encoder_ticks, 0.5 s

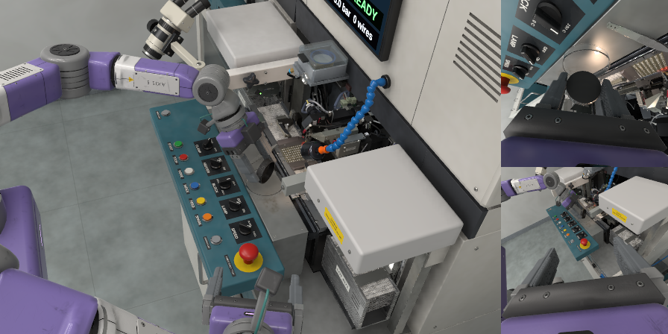R joints 31 19 -1 110 54 65 47, 447 -234 286, 39 82 -43, 90 -43 -1, 94. L joints 50 87 78 79 88 -57 149, 622 185 58, 38 -39 -84, 82 56 11, 57. Torso joints 388. Camera 284 -614 922, 26 66 -71, 94 -34 2
2405,2268,2033,3304,2668,2785,2585,94,2620,3038,2930,2944,3052,1402,3742,57,388

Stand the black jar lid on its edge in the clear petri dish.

2405,2268,2033,3304,2668,2785,2585,94,2623,3059,2938,2908,3080,1407,3790,51,388
